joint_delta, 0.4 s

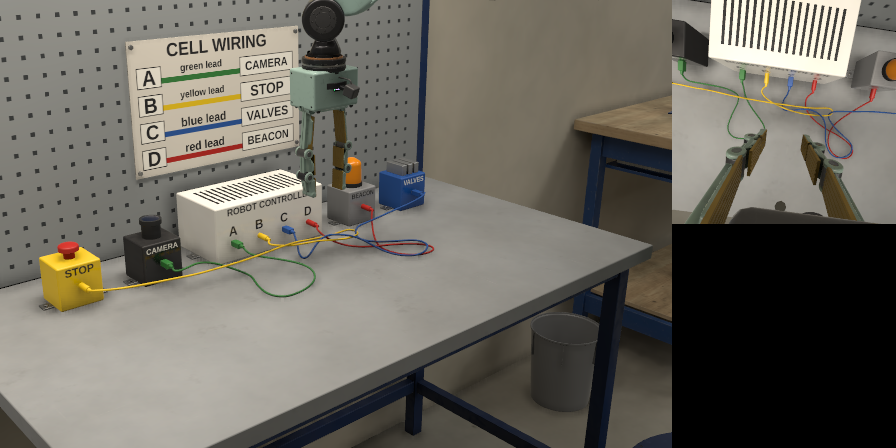R joints 42 56 72 0 52 48, 747 -643 192, 0 0 -100, -100 0 0, 70. Torso joints 280. Base. Camera 1845 652 711, -62 -71 -34, -75 66 0

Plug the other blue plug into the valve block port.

done
